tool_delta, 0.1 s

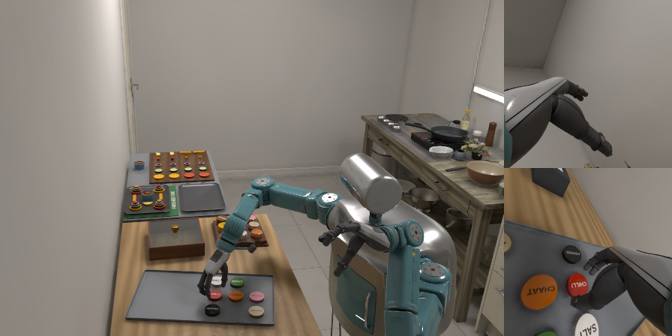R -97 1020 1383, 0 100 0, -70 0 -72, 58, tips 15 10 124, 24 83 125, 6 83 125. L 195 591 930, -76 46 -47, 38 89 27, 96, tips 15 12 123, 21 -106 124, 4 -106 125. Base. Camera 1059, 1 38 92, 100 -3 0

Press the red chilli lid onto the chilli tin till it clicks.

R499500516500500500497t500502500i500499500m500499500 L500500500 B500500500
